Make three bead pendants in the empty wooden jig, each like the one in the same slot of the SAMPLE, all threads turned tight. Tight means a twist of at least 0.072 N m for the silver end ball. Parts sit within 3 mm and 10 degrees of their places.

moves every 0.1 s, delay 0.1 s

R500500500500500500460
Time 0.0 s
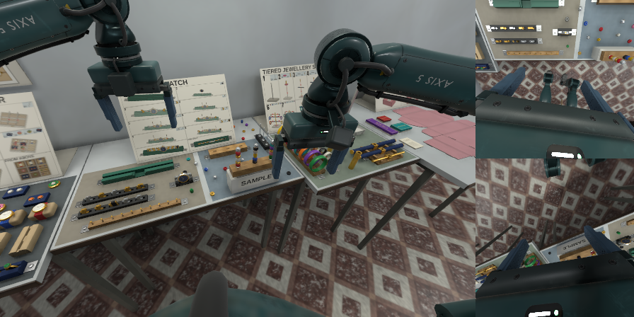C540 R534567319499600501401499489110e605525297 L448553340500600500599500511110e399515286

R503500501500503500460 L497500496
R508500503500508500460 L492500490
R515500505500515500460 L484500482
R521500506500521500460 L477500475
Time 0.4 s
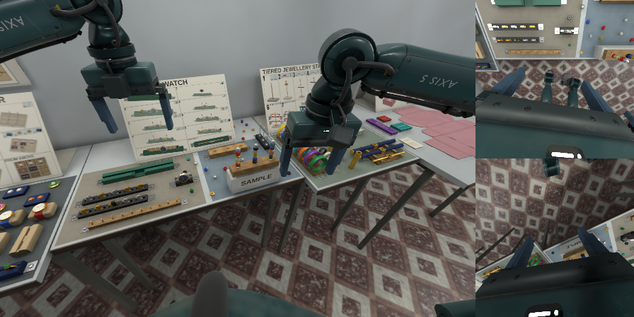C540 R537567320499600501400499501079e608526295 L445553336500600500599500511110e394516283

R526500508500527499460 L472500469
R529500510499530499460 L470500465500500501500
R531500511499532500460 L471500465
R532500510500532500466 L473500468500500500500
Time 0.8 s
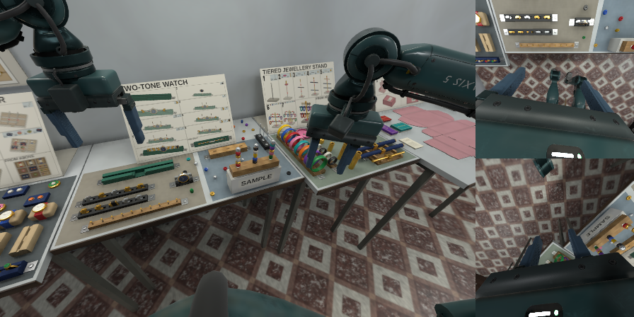C540 R549567324499600500410500544043e614528288 L432553321500600500599500511110e381518270

R531500510500532499500e514501483 L478500475
R531500511500532499500e512500484 L484500482
R531500511500532499500 L491500490
R532500511500532499500
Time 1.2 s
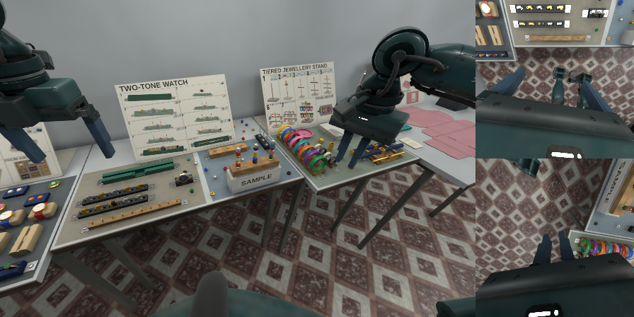C540 R563567329500600500442500581018e620529281 L425553313500600500599500511110e375521261

R531500511501532500500
R531501510501532500500 L500500500
R529500510500530499500
R526500509500527499500
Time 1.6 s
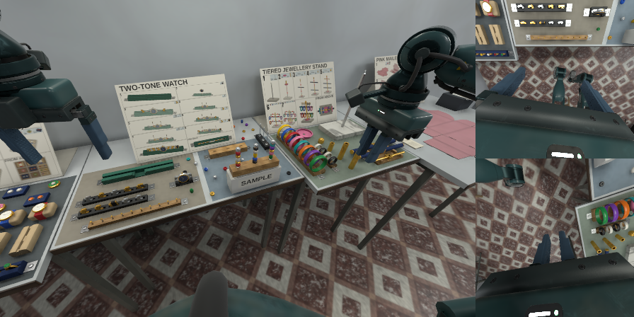C540 R577567333500600500486500599018e623530276 L425553313500600500599500511110e375521261

R520500507500521499500
R515500505500515500500
R508500503500509500500
R503500501
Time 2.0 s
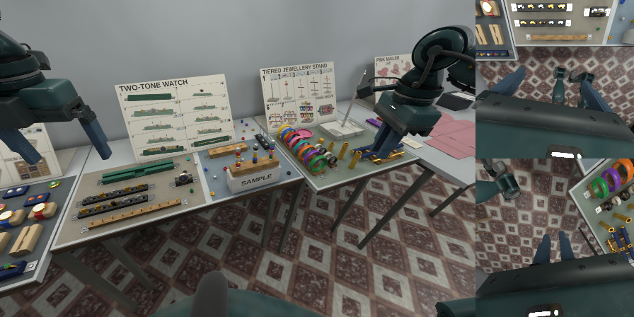C540 R584567336500600500511500599018e624531275 L425553313500600500599500511110e375521261

hold
hold
B501500501
B508498509
B520496523
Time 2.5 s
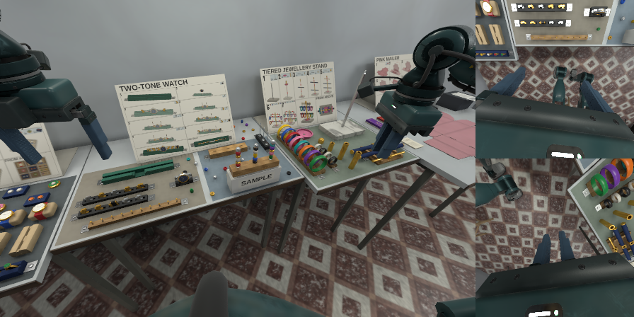C540 R583567336500600500510500599018e624531277 L424553313500600500599500512110e375521261

B534494538
B546492550
B554491559
B559490565
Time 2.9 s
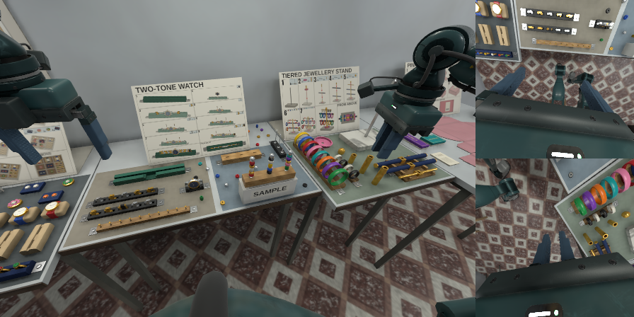C540 R579567348500600500505500600018e621531295 L422554316500600500599500517110e374521262

B561490567
B559491566
B554492560
B546493551
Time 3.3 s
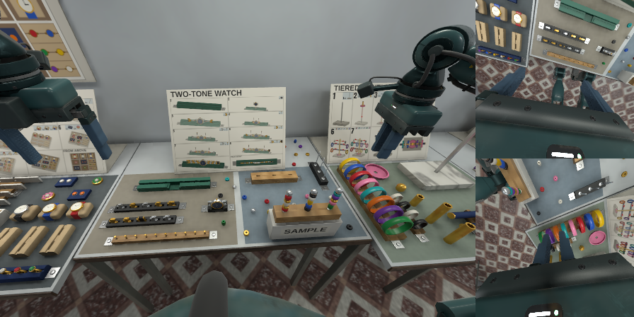C540 R579569348500600500506500600018e621533294 L421555317500600500599500516110e373523263

B535494540
B523495527
B509498512
hold
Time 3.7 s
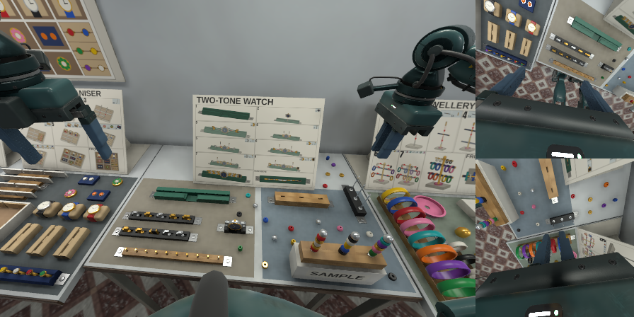C539 R583567343500600500509500600018e624531283 L424554318500600500599500513110e375521266

hold
hold
hold
hold
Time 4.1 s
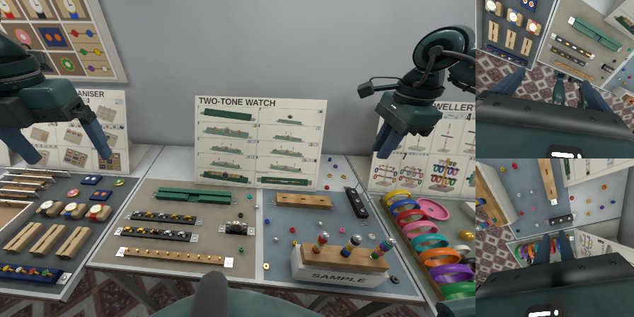C539 R584567341500600500510500599018e624531280 L425554318500600500599500512110e375521267

hold
R503506503
R506514506501500501500
R509523510
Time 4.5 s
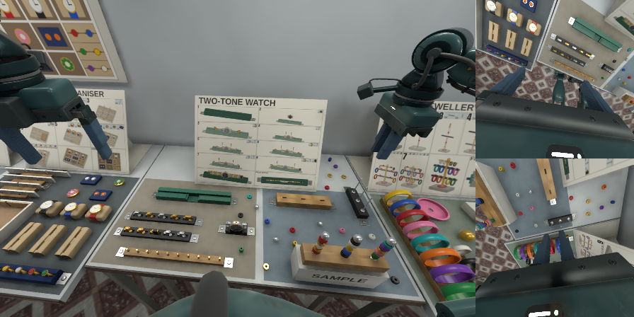C539 R585570342500600500510500599018e625532280 L425554318500600500599500512110e375521266

R511529513
R513534516
R515537517
R514535516
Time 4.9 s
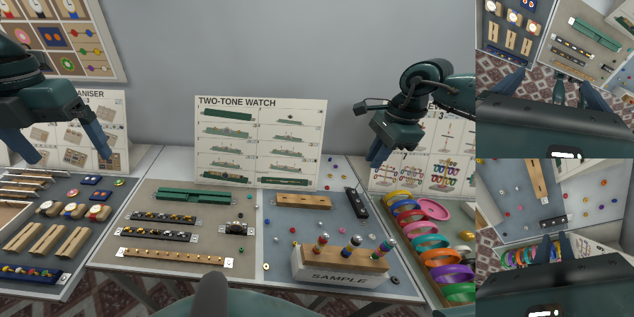C540 R590587346499600501510500599018e624538278 L424556314500600500599500512110e375524262

R512531513501499500500
R508524509
R504516504
R501508501
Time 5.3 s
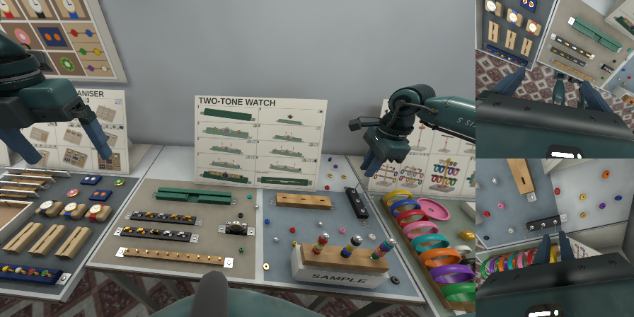C540 R593598350499600501509499600018e623541280 L424556314500600500599500512110e375524262

hold
hold
hold
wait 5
R499506500
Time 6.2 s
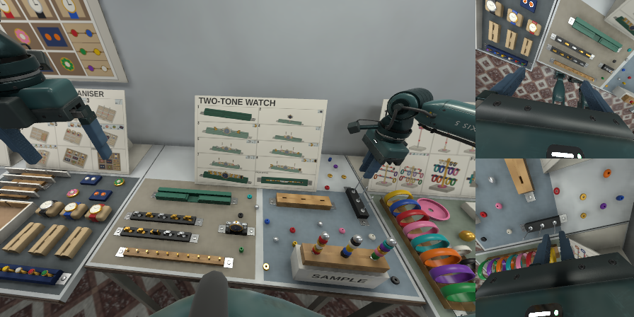C540 R594599350499600501509499600018e623541280 L424556314500600500599500512110e375524262

R499513500499500499500
R499519500
R499522500
R500520500
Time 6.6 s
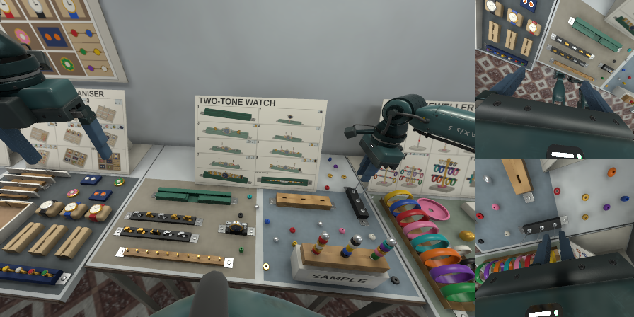C540 R593605350500600501509499600018e622543281 L424556314500600500599500512110e375524262

R501514500
R500507500
hold
hold
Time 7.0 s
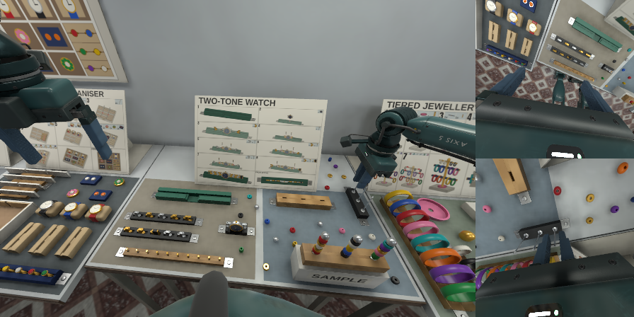C540 R593610350500600500509500600018e622544281 L424556314500600500599500512110e375524262

hold
R500500500500500500482
hold
hold
hold
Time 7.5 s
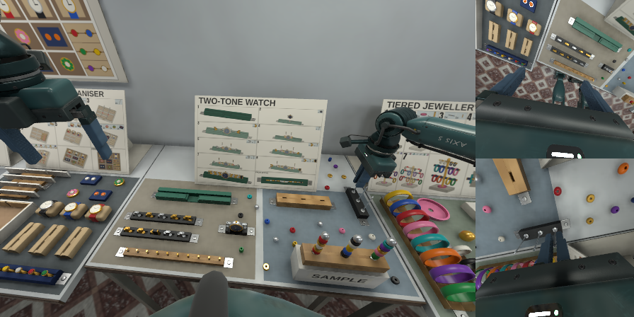C540 R593610350500600501509499600003e622544281 L424556314500600500599500512110e375524262

R500495500
R500486500e501493499
R493478499500503500500
R480477498500507500500
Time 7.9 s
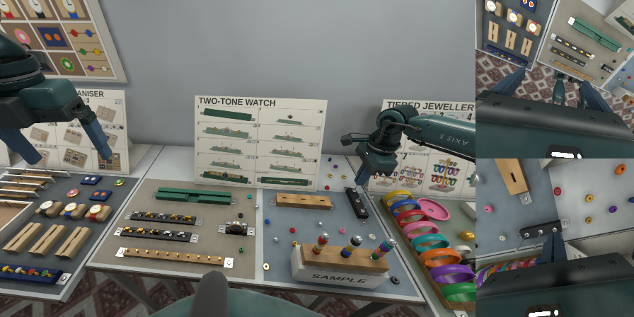C540 R593606350500600501510499600002e622542281 L424556314500600500599500512110e375523262

R469483497500514500500
R463491496500524500500
R462498495500531500500
R464500496500534500500
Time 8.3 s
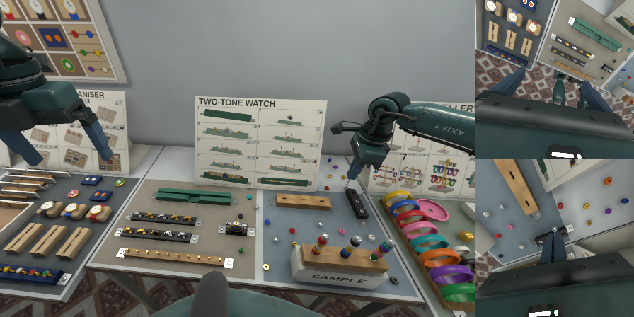C540 R581596349500600501537499593002e621537286 L426553316500600500599500511110e376520264

R465500496500535500500e489496515 Le501500500
R465500496500534500500
R466500496500534500500
R466500496500534501500
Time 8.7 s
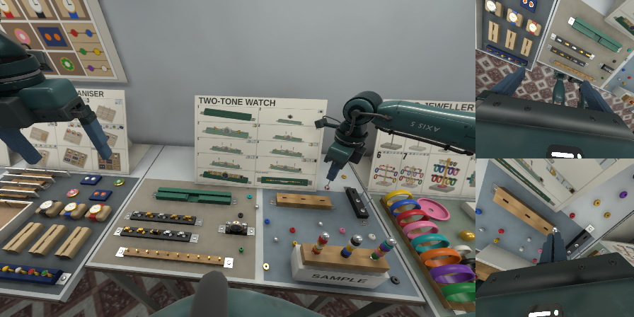C540 R563600347500600501578499563002e614540292 L424556314500600500599500512110e375523262

R466501496500534501500
R466500496500534500500
R465500496500532500500
R463500496500528500500
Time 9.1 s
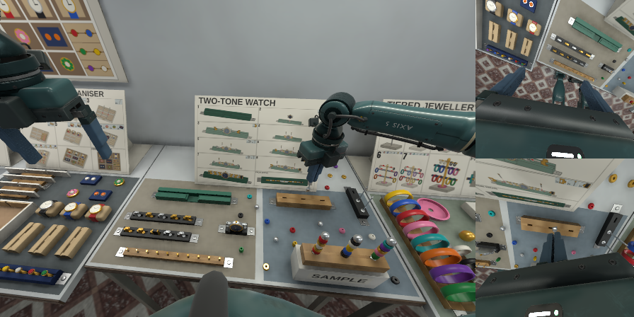C540 R548600345500600500598500517002e607540299 L424556314500600500599500512110e375523262

R467502497500520500500e479497517
R477507498500511500500
R488508499
R496505499
